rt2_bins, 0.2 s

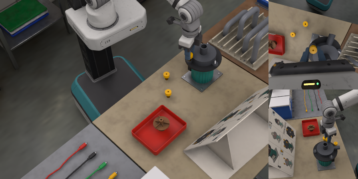R 631 115 168, 0 0 -100, -47 88 0, 27. Camera 1514 -575 1368, -56 27 -78, 53 84 -9

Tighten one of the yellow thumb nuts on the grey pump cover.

0 128 128 128 128 128 128 218
